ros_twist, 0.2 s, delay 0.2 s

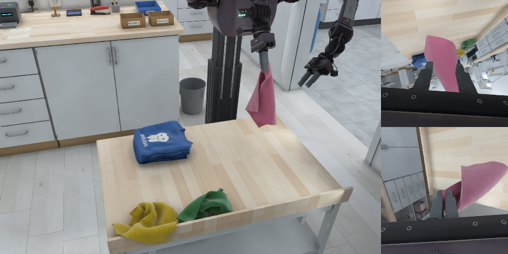R 486 -86 1155, 56 -5 -83, -83 -1 -56, 3. L 421 150 1030, 32 -77 -56, 92 11 37, 40. Base. Camera 1561 -694 1713, -79 24 -56, 28 96 2

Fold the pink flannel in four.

right_twist: {linear: {x: 0.019, y: -0.037, z: -0.001}, angular: {x: -0.46, y: 0.26, z: -0.26}}
right_gripper: {position: 0.000}
left_twist: {linear: {x: 0.000, y: 0.000, z: 0.000}, angular: {x: 0.00, y: 0.00, z: 0.00}}
left_gripper: {position: 0.040}
cmd_vel: {linear: {x: 0.000, y: 0.000}, angular: {z: 0.00}}
